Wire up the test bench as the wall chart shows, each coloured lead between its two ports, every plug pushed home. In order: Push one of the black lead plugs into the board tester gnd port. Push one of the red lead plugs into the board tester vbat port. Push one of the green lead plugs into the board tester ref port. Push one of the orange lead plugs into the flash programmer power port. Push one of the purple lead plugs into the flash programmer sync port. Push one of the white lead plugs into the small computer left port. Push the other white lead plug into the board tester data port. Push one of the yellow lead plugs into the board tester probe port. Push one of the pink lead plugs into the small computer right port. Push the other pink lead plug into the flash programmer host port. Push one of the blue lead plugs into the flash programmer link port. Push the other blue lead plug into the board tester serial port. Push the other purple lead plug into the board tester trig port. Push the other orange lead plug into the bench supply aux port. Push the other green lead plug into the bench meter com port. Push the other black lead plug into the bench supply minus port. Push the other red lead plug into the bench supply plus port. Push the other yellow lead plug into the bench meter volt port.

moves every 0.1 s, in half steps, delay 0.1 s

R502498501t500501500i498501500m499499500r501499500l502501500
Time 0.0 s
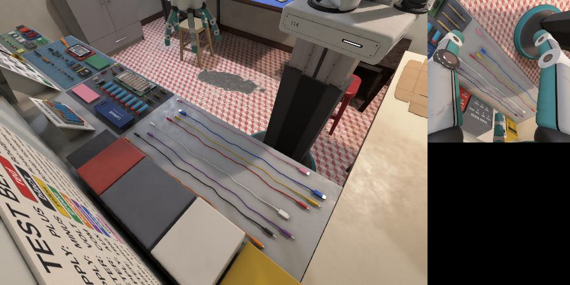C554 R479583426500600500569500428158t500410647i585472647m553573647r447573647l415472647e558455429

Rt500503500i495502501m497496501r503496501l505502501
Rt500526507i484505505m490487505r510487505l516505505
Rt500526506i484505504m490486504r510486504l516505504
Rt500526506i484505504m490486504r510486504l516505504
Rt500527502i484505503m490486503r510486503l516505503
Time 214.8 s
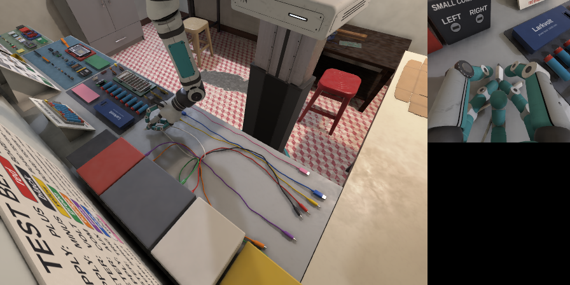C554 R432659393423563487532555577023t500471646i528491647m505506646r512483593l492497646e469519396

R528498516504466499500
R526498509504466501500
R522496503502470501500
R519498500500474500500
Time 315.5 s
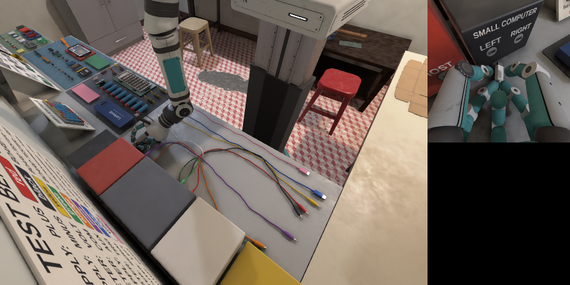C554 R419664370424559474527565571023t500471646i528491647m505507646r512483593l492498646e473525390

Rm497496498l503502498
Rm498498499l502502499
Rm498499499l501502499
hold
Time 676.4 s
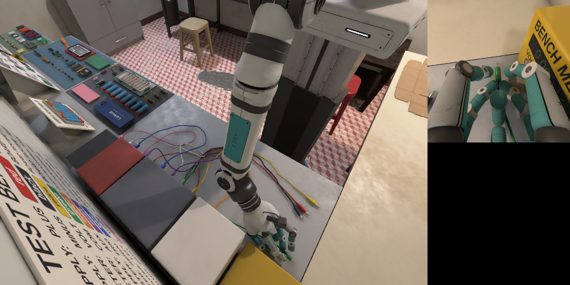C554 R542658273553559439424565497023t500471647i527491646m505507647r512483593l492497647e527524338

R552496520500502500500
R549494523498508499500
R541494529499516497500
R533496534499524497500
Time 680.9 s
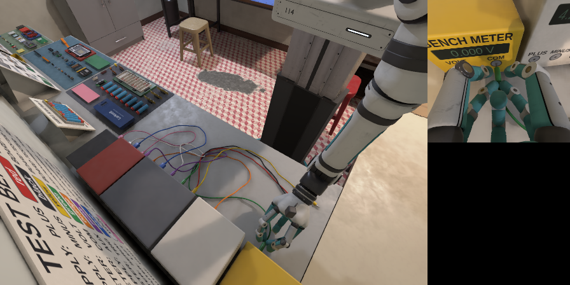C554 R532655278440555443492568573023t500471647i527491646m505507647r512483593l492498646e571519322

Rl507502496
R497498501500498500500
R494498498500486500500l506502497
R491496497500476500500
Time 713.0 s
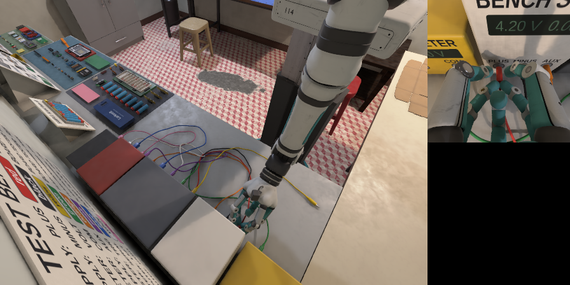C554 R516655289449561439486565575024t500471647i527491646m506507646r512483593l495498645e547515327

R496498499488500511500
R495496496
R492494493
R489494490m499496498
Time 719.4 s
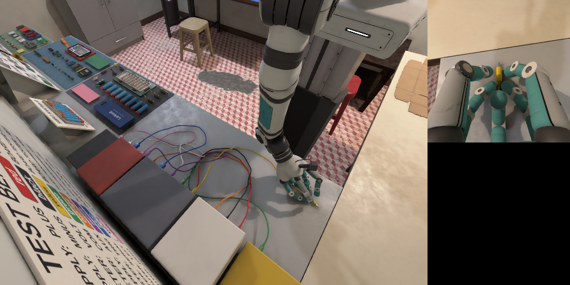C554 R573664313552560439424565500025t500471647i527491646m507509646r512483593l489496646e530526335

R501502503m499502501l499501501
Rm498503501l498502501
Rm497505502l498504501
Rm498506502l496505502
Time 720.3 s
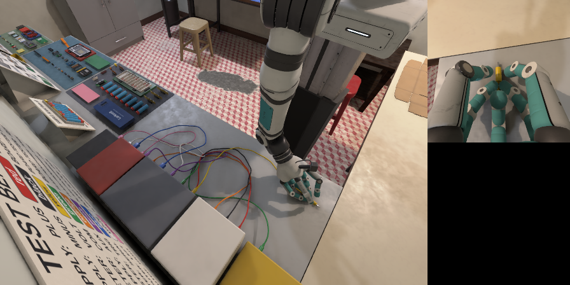C554 R573664313552560439424565500023t500471647i527491646m505507646r512483593l492497646e531527335

Rm494500499
hold
hold
hold
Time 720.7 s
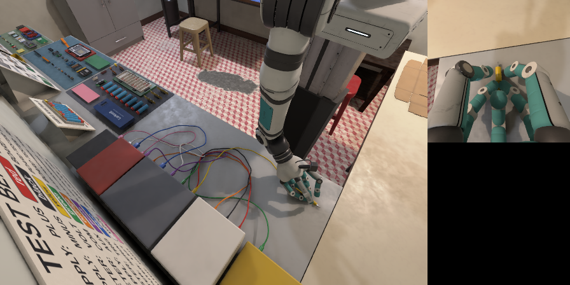C554 R573664313552560439424565500023t500471647i527491646m505506647r512483593l492498646e531527335

hold
hold
R501496503
R501490503
R501480503m499498498l503500498
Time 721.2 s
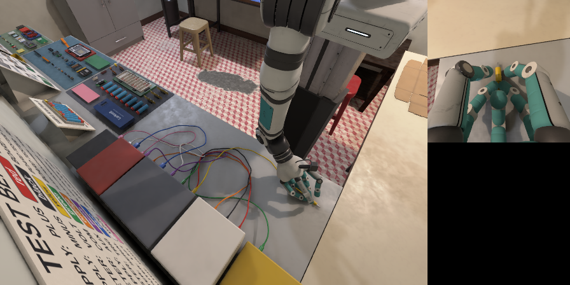C554 R573664313552560439424565500023t500471647i527491646m504508647r512483593l491499647e531526335

R499472502m501496498
R499472502l504498498
R499480502
Rm498499499l502501499
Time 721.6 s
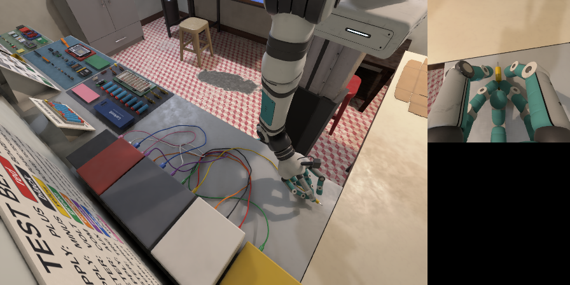C554 R573659313551560439424565500023t500471647i527491646m505506646r512483593l492497646e531522335

Rm498499499
hold
hold
R502498501500502500500
R501496498500508500500
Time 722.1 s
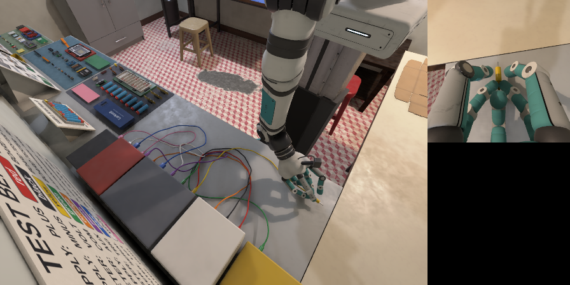C554 R573658313552560439424565500023t500471647i527491646m505506646r512483593l492497646e531521335

R503494492500516500500
R504494489500522500500
R506492483498528499500
R505492479498534499500
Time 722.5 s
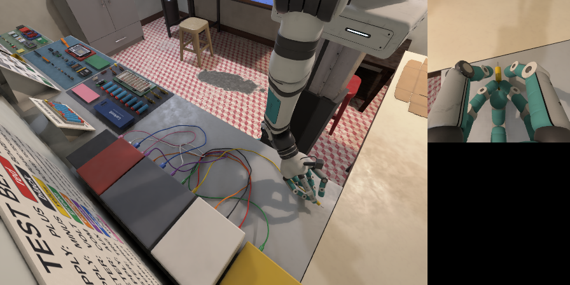C554 R573658310545560434424565508023t500471647i527491646m505506646r512483593l492497646e534520333

R505492479499536502500
R506490477499538502500
R505490474497540501500
R503492473498540499500
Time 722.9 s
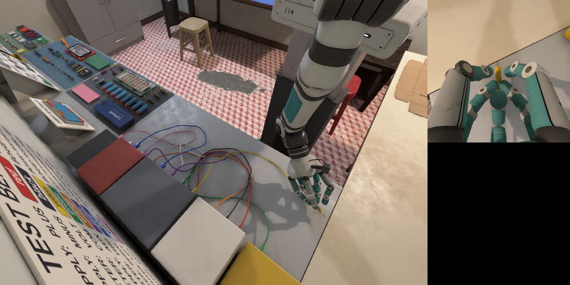C554 R574656305527560425429565527023t500471647i527491646m505506646r512483593l492497646e548520327

R496494473500540500500
R493492470499540502500
R490494469497540501500
R486494468497540501500
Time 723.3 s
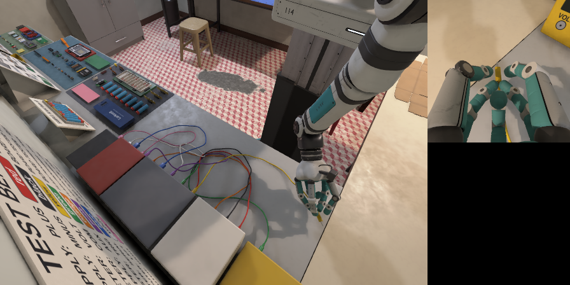C554 R573655298504560420439565546023t500471647i527491646m505506646r512483593l492497646e567519322

R482496466500540500500
R482496466500540500500
R482496466499540502500
R480496466499540502500
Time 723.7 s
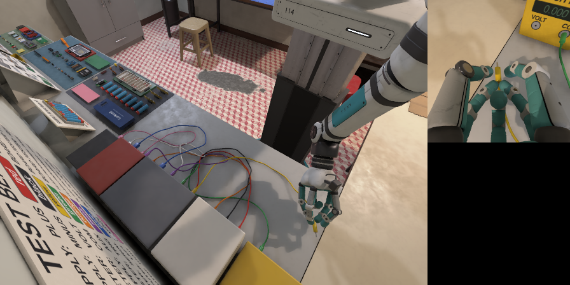C554 R569655291481560422455565561023t500471647i527491646m505506646r512483593l492497646e581517322

R477496462500540500500
R473496461500538500500
R466496459500534500500
R457498458500530500500
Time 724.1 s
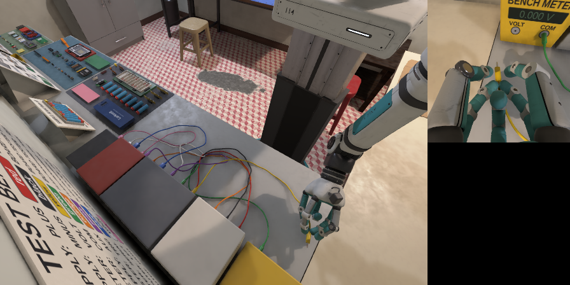C554 R563654283460559430473565571023t500471647i527491646m505506646r512483593l492497646e589515322

R452500456500526500500
R451502458499520502500
R455500464499514502500
R463498472500510500500
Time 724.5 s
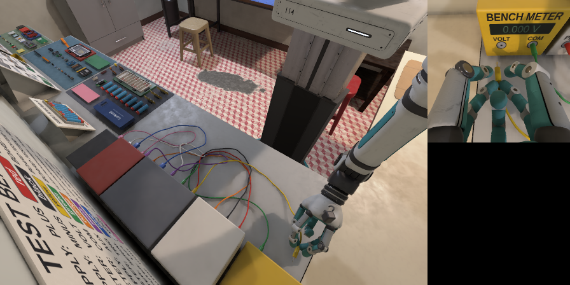C554 R553655273447559439487565574023t500471647i527491646m505506646r512483593l492497646e585516322

R477498481500506500500
R489498490
R495498496
hold
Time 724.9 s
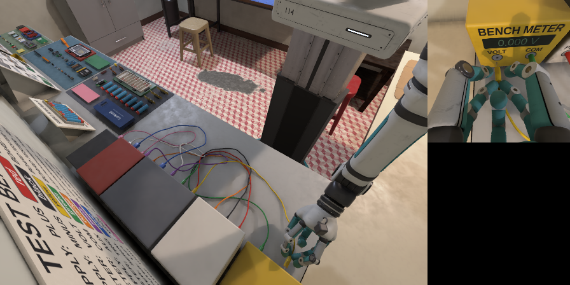C554 R548655269444559442491565575023t500471647i527491646m505506646r512483593l492497646e582517322

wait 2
R499498502
R497498501
R496496501
R496496501
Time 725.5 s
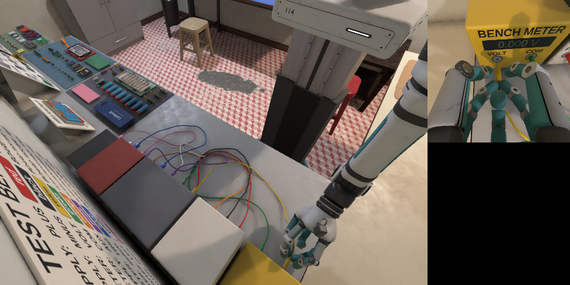C554 R547655268444559442491565575023t500471647i527491646m505506646r512483593l492497646e581517322

R496498499
R494498498
R494498498
R496496499
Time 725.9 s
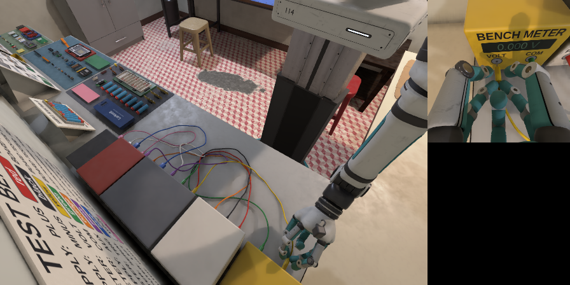C554 R546655267444559442491565575023t500471647i527491646m505506646r512483593l492497646e580518322

R496498499
Rl503501499
R498498499l505502498
hold
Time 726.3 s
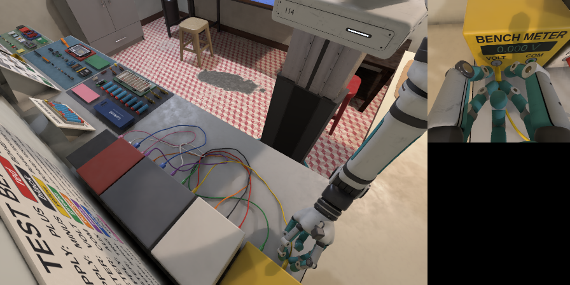C554 R545655267444559442491565575023t500471647i527491646m505507646r512483593l492498646e580518322

R499496502500502500500l506501497
Rl507501496
R499498502l506500496
R497498501500498500500l506500497
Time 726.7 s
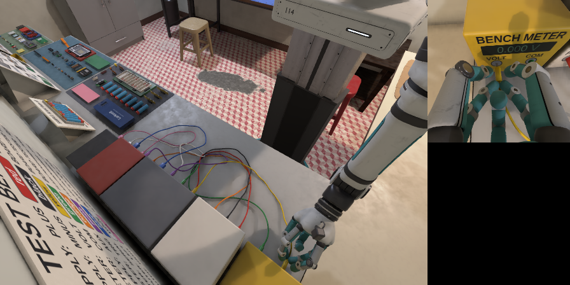C554 R545655267444559442491565575023t500471647i527491646m506507647r512483593l493498646e580517322

R496498499500490500500
R493498496498484499500l505500497
R489498494498488499500m496497498
R491496490m495495497l504500497
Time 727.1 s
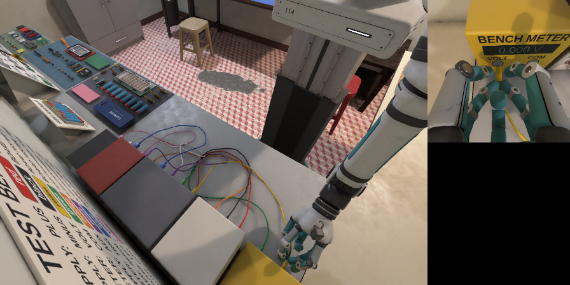C554 R545655266448559439487565575023t500471647i527491646m506507647r512483593l494498646e578517322

R491494489m495495496
R489492488m496494496l506500497
R489492488
R490492486l505500498
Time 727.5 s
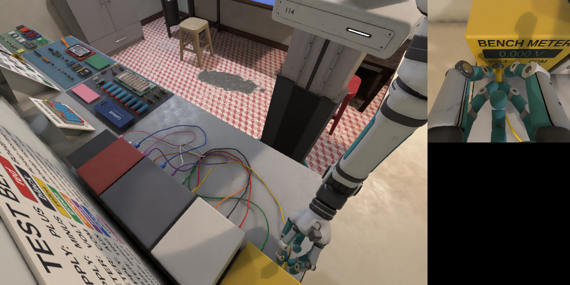C554 R544655265449560438485565575023t500471647i527491646m503508646r512483593l492498646e576517322

R488494485
R486494485
R488496485
R492498491
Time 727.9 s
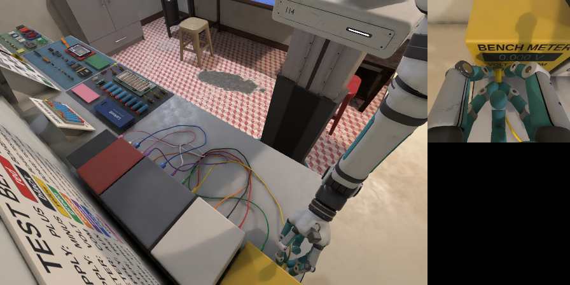C554 R543654264449560438485565575023t500471647i527491646m502508646r512483593l491499646e575517322

R498498495
R500500500
R504502506
R506500508
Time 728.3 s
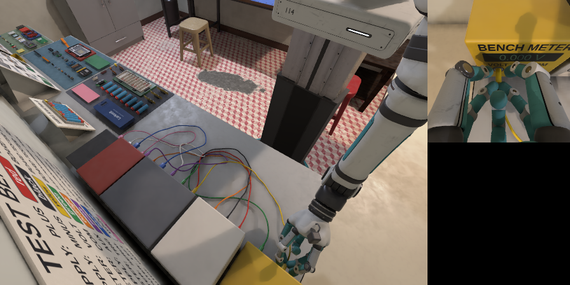C554 R543655264449560438485565575023t500471647i527491646m503508646r512483593l492498646e575517322

R504498508m497495497l504502498
Rl504501498
R502498505
Rl504501498
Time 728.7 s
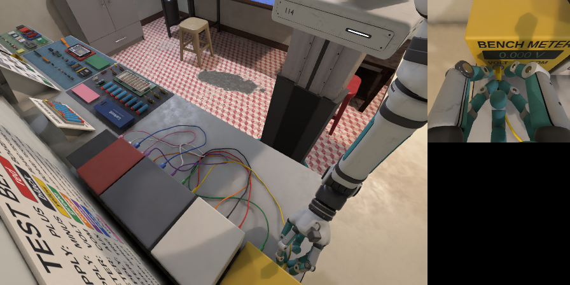C554 R544655265449559438485565574022t500471647i527491646m504505646r512483593l493496646e576517322

Rm501503500l496501500
hold
Rm501503500
Rm502503501l497501501
hold
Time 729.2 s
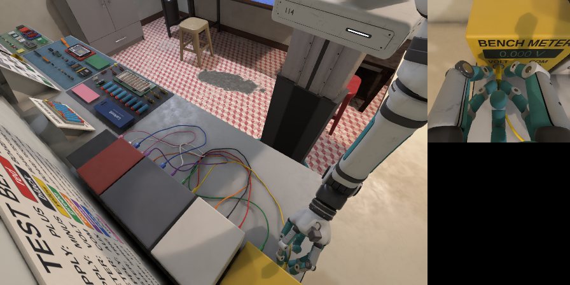C554 R544655265449559438485565574024t500471647i527491646m506507646r512483593l490496646e576517322

Rm501502501
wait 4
R502494505
R506488508
R507480515
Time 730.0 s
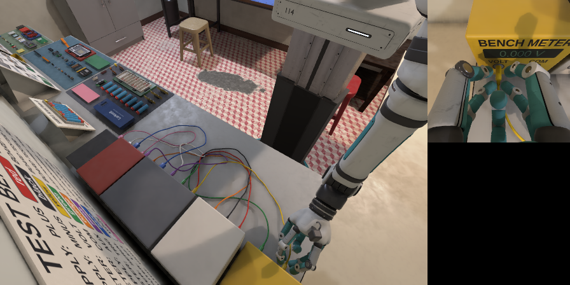C554 R544655265449559438485565574025t500471647i527491646m507510647r512483593l489497647e576517322

R511474523
R513466536
R511460548
R503458560503500499500
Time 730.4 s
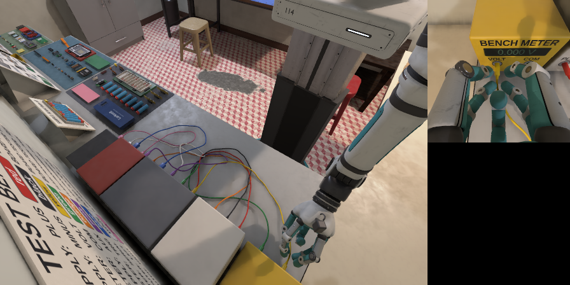C554 R546650270449559438485565574025t500471647i527491646m507510647r512483593l489497647e578511322

R491458569
R477460579503500499500
R465462583503500497500
R452466585503502497500
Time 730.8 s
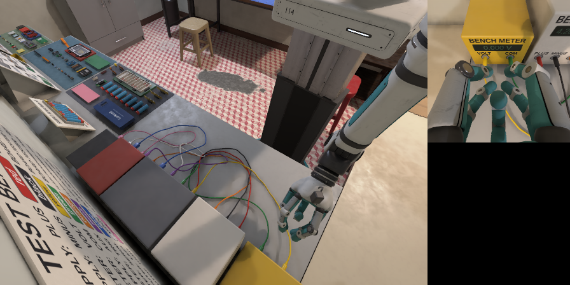C554 R545641284450561439486564575025t500471647i527491646m507510647r512483593l489497647e576501324

R444472584503502497500
R438478582503500497500
R435482584503500497500
R432488582503500499500
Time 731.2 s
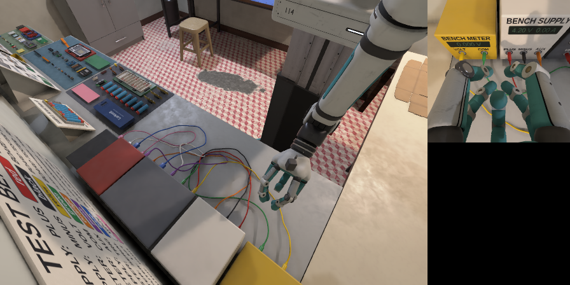C554 R533635302451564441488562577025t500471647i527491646m507510647r512483593l489497647e561494327

R430492582503500499500
R428492581
R428492579
R432494576501500498500
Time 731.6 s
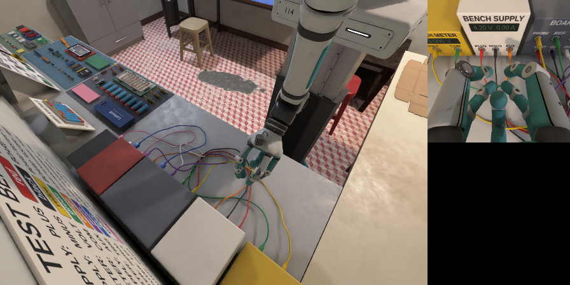C554 R518633318452566442488561578025t500471647i527491646m507510647r512483593l489497647e537493336

R435494573
R445494561
R455496550502500501500
R469496536
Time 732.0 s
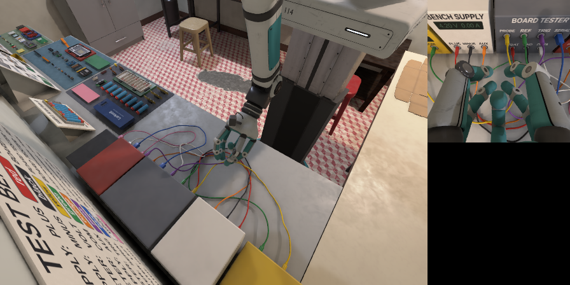C554 R504632333453566442489561579025t500471647i527491646m507510647r512483593l489497647e516492353

R480496523
R492498512
hold
hold
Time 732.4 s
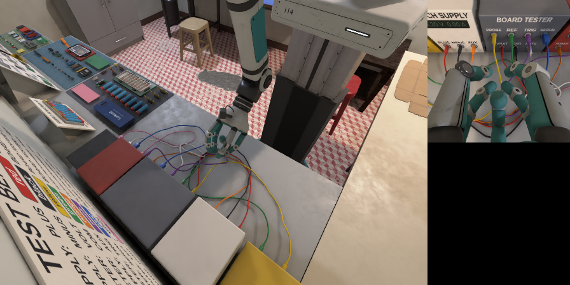C554 R499632338453567443489560579025t500471647i527491646m507510647r512483593l489497647e510491361

hold
hold
hold
R500498500
hold
